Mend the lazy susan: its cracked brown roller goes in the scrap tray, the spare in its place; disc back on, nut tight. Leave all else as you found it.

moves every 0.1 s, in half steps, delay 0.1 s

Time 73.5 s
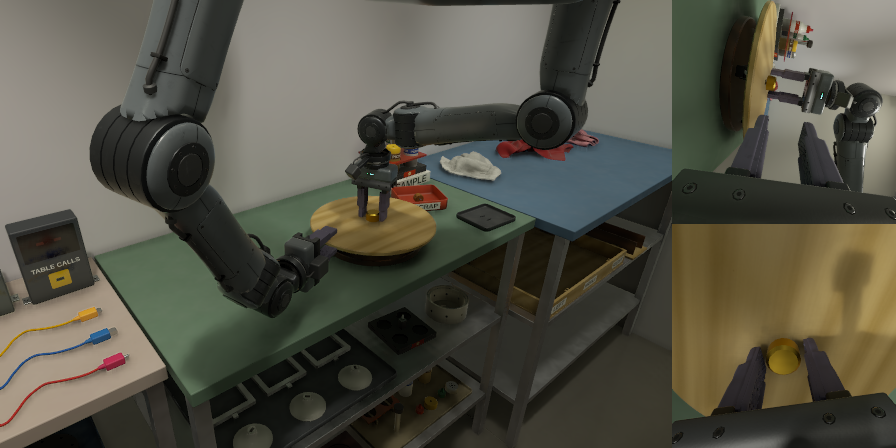C526 R523622510500600500406500534042e594547458 L499612465547502588501400501034e456536369

R500500500500396502500
R500500500500394502500
R500500500500394500500e499494544
R500500500500396500500
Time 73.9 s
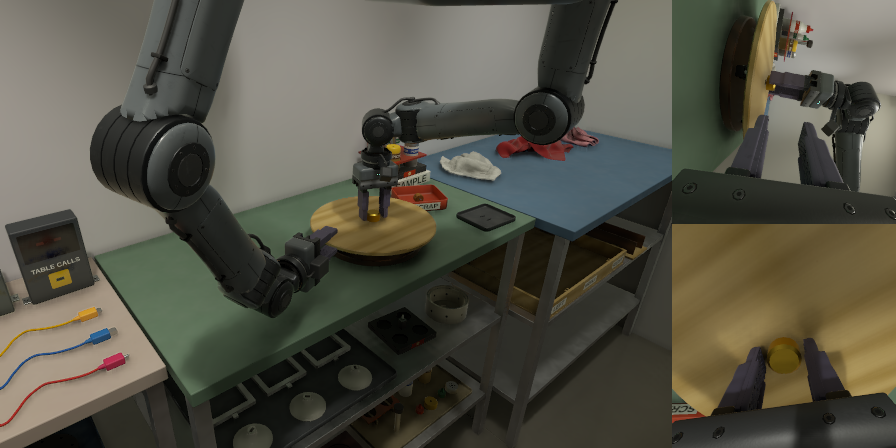C526 R523622510499600500411500455042e595547464 L499612465547502588501400501034e456536369

R500500502500396500500
R500502500498394500500
R500500500498394500500
R500500500500396500500
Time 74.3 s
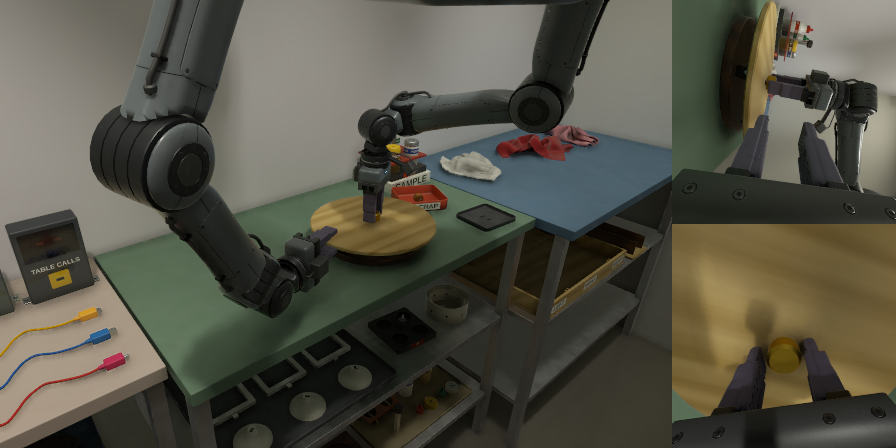C526 R523622511500600500473500404042e595544476 L499612465547502588501400501034e456536369

R500500500500396500500
R500500500500396500500
R500500500500396500500
R500500500500394500500
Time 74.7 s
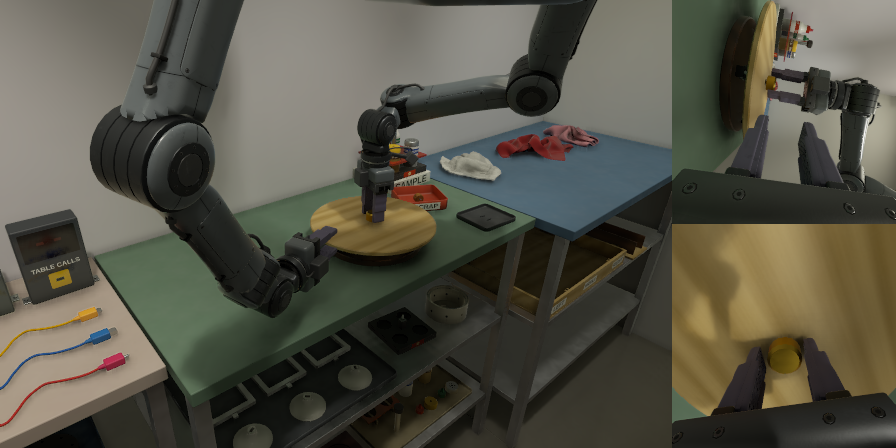C526 R523622511500600500551500414042e596540490 L499612465547502588501400501034e456536369

R500500500500394500500
R500500500500394500500
R500500500500396500500
R498500500498396500500
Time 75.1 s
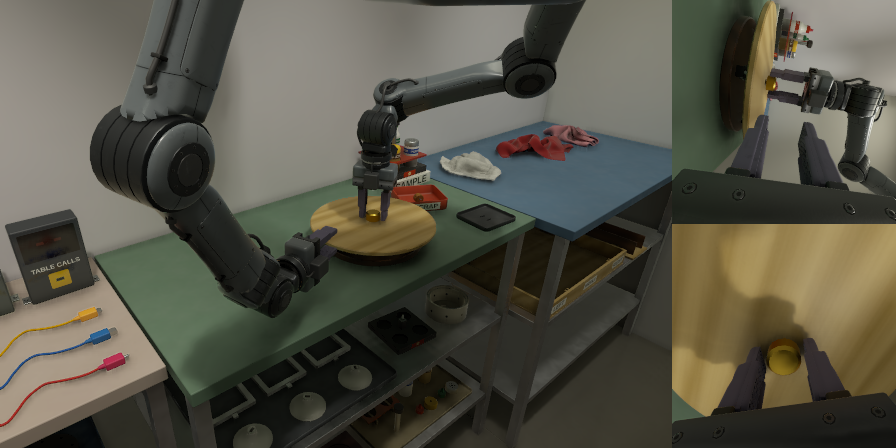C526 R523622511500600500598500479042e596533501 L499612465547502588501400501034e456536369

R498500500498394500500
R500500500500394500500
R502500500500394502500
R500500500500394502500
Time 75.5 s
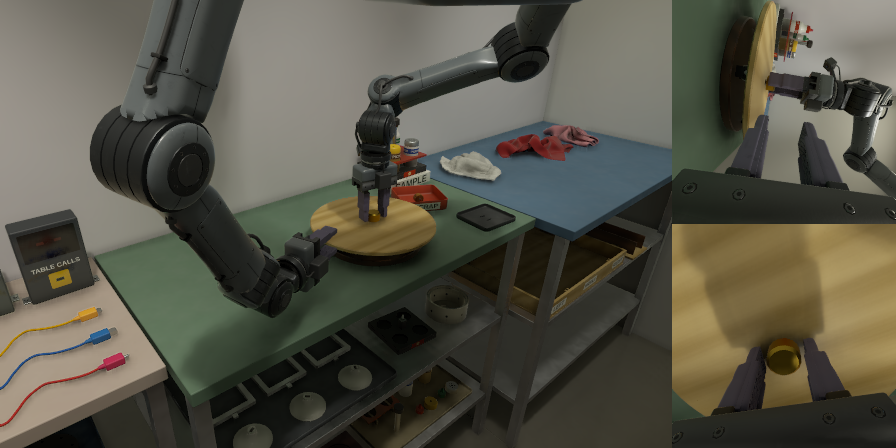C526 R523622510500600500582500557042e593527509 L499612465547502588501400501034e456536369

R498498500500394500500
R498498500500394500500
R500500500500394500500
R502500500500396500500
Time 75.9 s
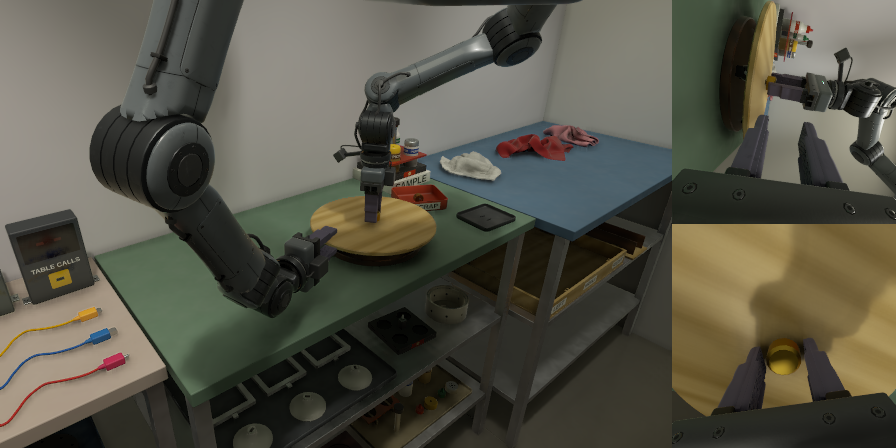C526 R523622511500600500514500599042e590521516 L499612465547502588501400501034e456536369

R498500498500396500500
R498500500500396500500
R500500500500430500500
R502500500498474500500
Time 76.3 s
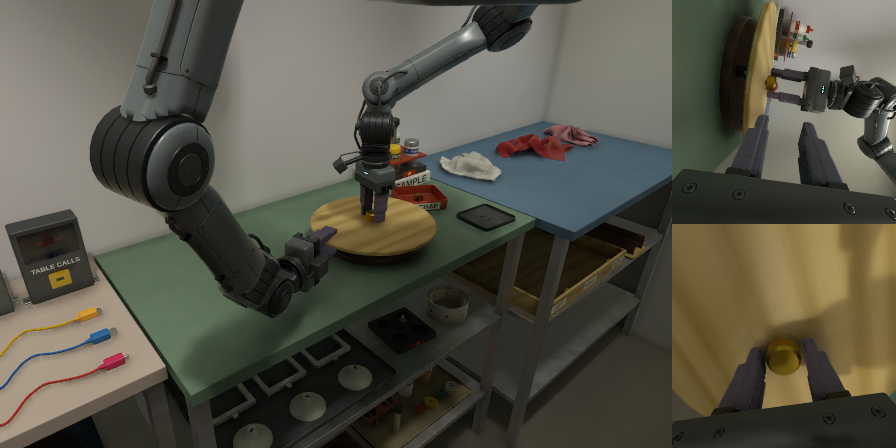C526 R523622511500600500441500581042e586514522 L499612465547502588501400501034e456536369

hold
hold
R500498500500500500460
R500500500500500500460
R500500500500500500460
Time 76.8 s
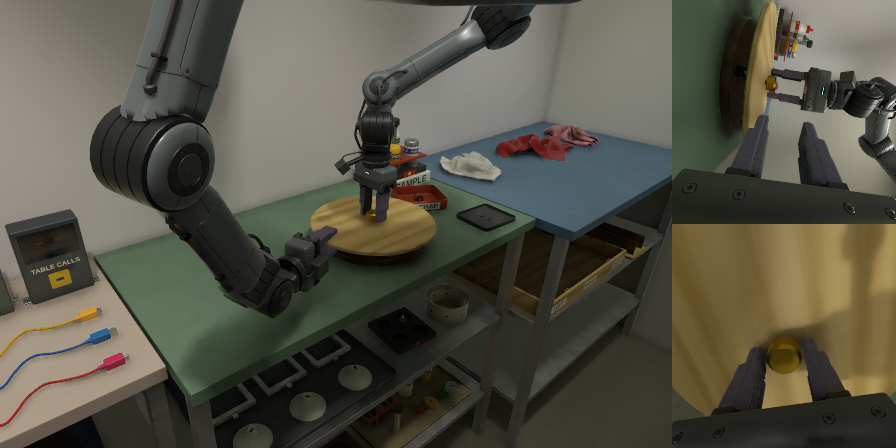C526 R523622510500600499437500577042e585513522 L499612465547502588501400501034e456536369

hold
hold
R500500500500502500466
R500500500500504500500
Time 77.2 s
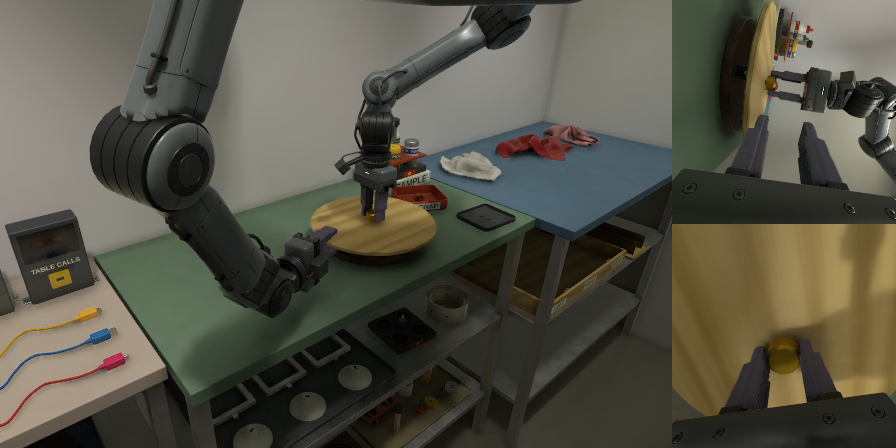C526 R523622510500600500437500577034e585513522 L499612465547502588501400501034e456536369

R500502500500536500500
R500502500500580500500e521528479
R500504500500602500500
R500504500500606500500
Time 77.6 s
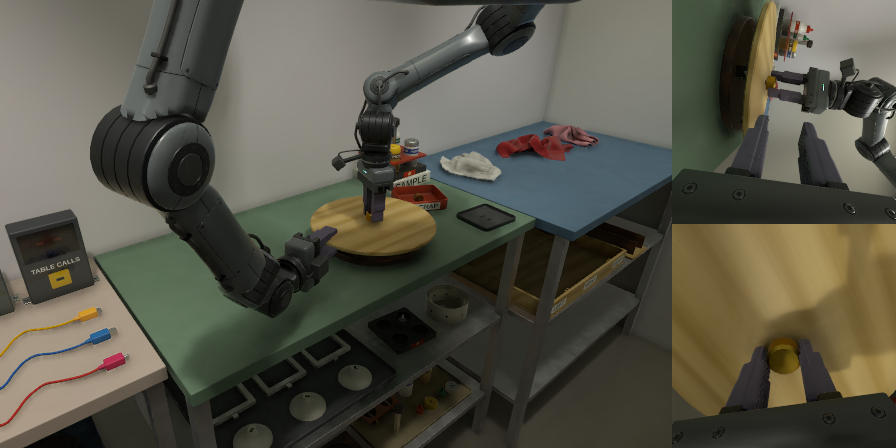C526 R523622510500600500472500596034e587516520 L499612465547502588501400501034e456536369

R500506500500608500500
R500506500500608500500
R500506500500608500500
R500508500500608500500
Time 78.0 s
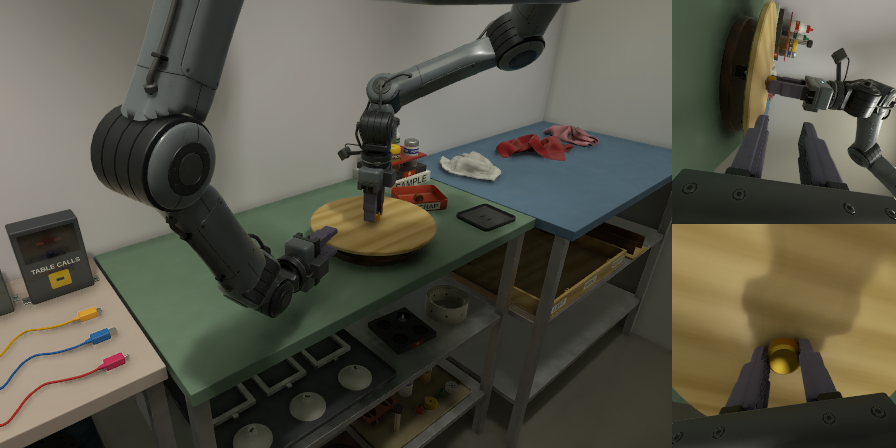C526 R523622510499600500551500586034e592522514 L499612465547502588501400501034e456536369

R500508500500608498500
R500508500500608500500
R500508502500608500500
R500508502498606500500
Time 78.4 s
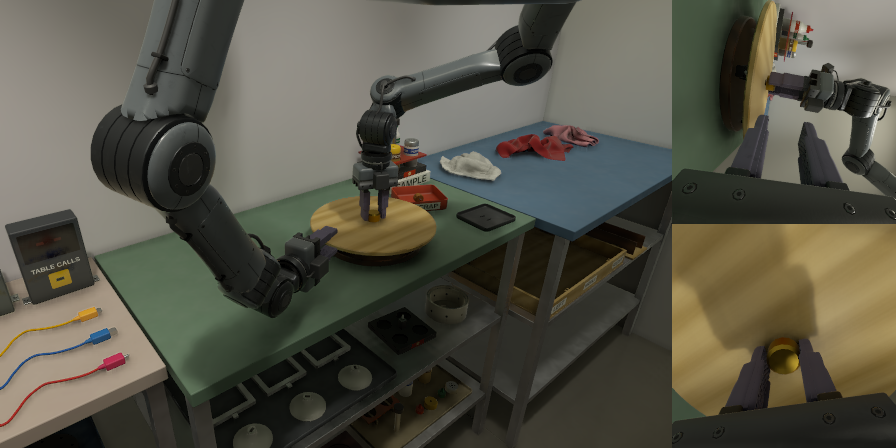C526 R523622510499600500598500521034e595528508 L499612465547502588501400501034e456536369

R500508502500608500500
R500508502500608500500e503532450
R500508502500608500500
R500508502500608500500
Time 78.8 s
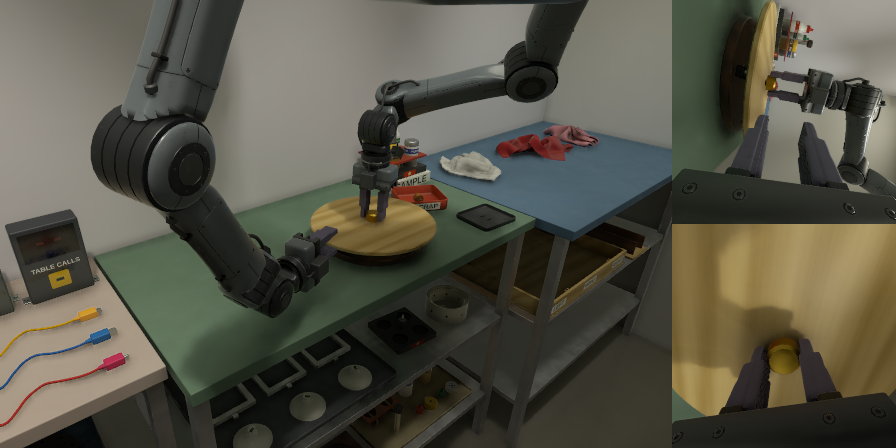C526 R523622510499600500582501443034e596535498 L499612465547502588501400501034e456536369

R500508502498608500500
R500508502498608500500
R500508500498608500500
R500508500498608500500
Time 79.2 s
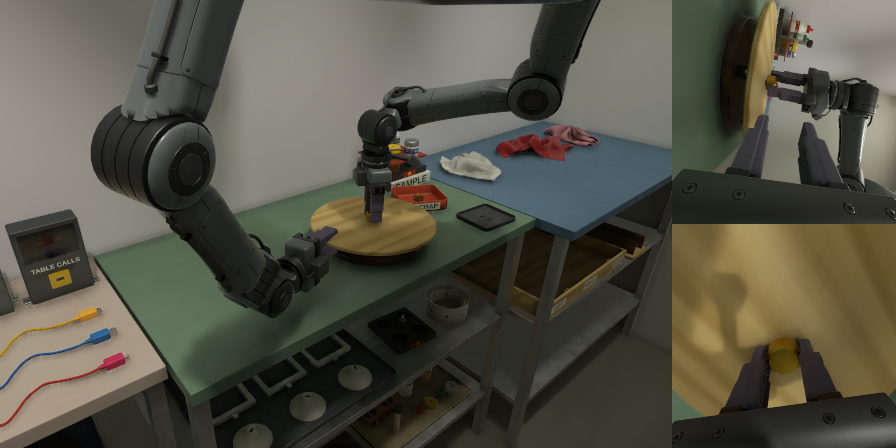C526 R523622510500600500514500401034e596541486 L499612465547502588501400501034e456536369

R500508500498608500500
R500508500498608500500
R500508500498608500500
R500508500498608500500
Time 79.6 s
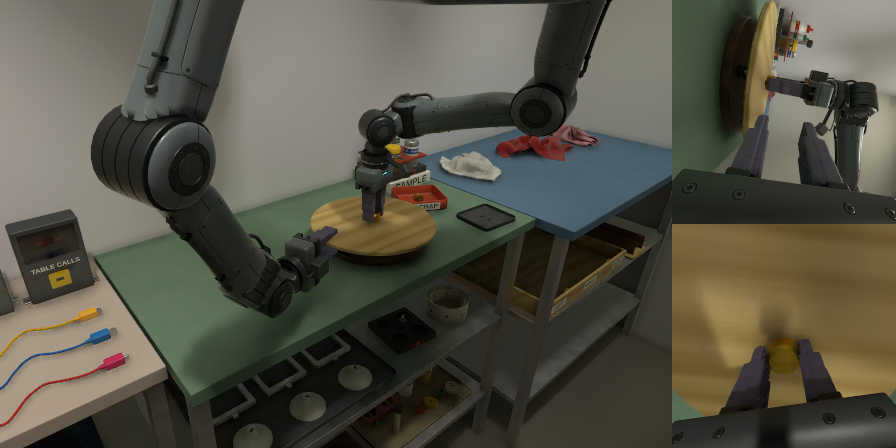C526 R523622510500600500437500422034e595545473 L499612465547502588501400501034e456536369

R500508500498608502500
R500508500498608502500
R500508500498606502500
R500508500500606502500
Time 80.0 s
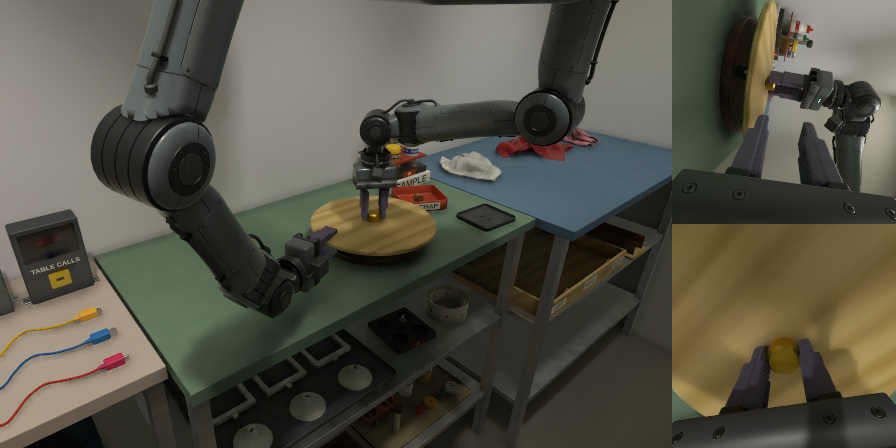C526 R523622510500600500400500493034e594547463 L499612465547502588501400501034e456536369

R500508500500608502500
R500508500500608502500
R498508500500608502500
R498508502500608500500
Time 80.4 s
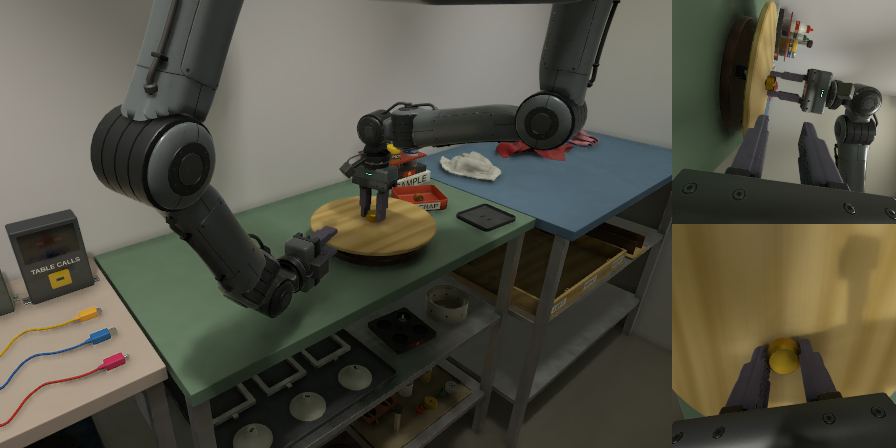C526 R523622510500600500427500568034e593547457 L499612465547502588501400501034e456536369

R498508502500608500500
R500508502500608502500e484500487
R500508502500608500500e482500487
R500508502500606500500
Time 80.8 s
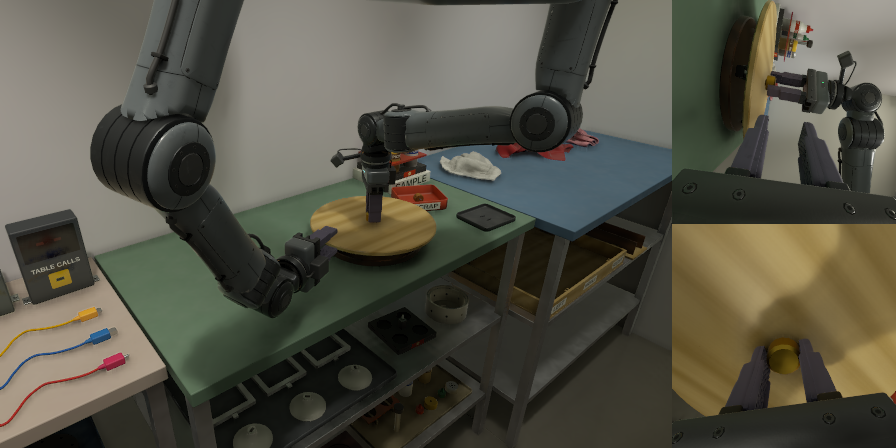C526 R523622510500600500501500600034e589547453 L499612465547502588501400501034e456536369

R498508502500606500500
R498508502500604500500
R500508502500572500500
R500508502500528500500
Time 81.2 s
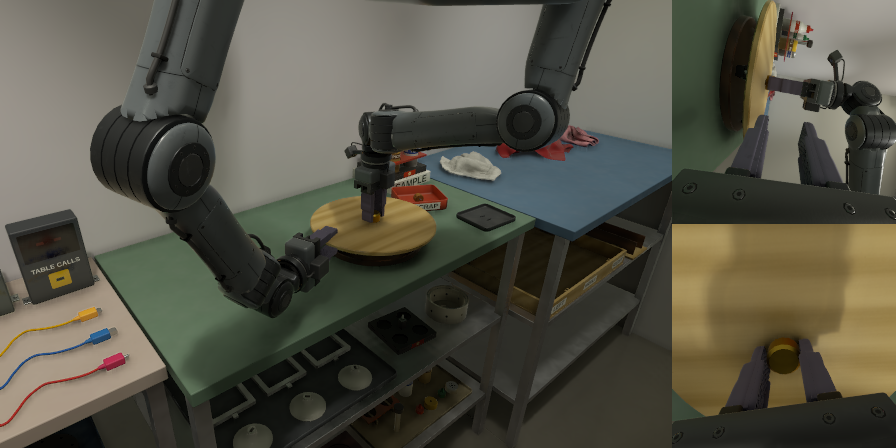C526 R523622510500600500570500572034e583547451 L499612465547502588501400501034e456536369

hold
hold
R500500500
hold
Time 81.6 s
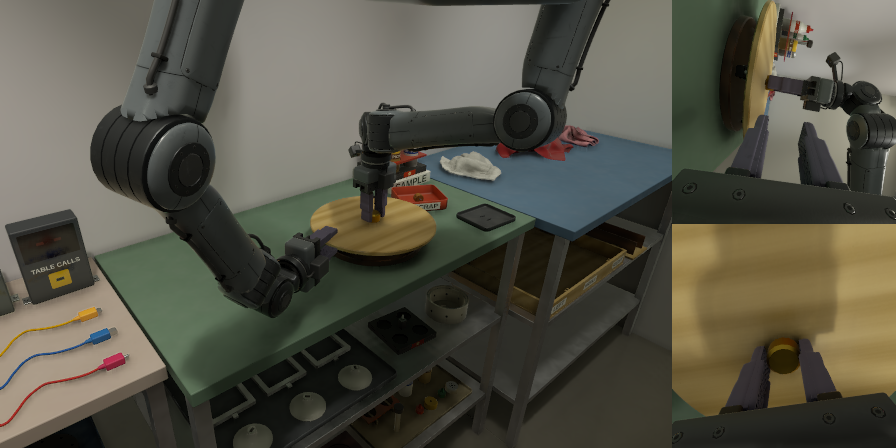C526 R523622510500600500574500567034e581546450 L499612465547502588501400501034e456536369

hold
hold
R498500500500500500510
R498500500500500500509
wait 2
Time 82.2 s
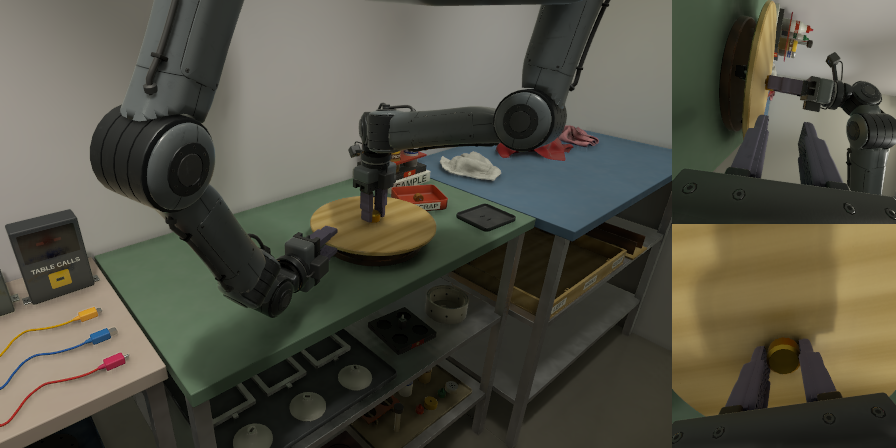C526 R523622510500600500574500567034e581546450 L499612465547502588501400501034e456536369

hold
R502502502500472500500
R502506502500428500500
R502504500500402500500
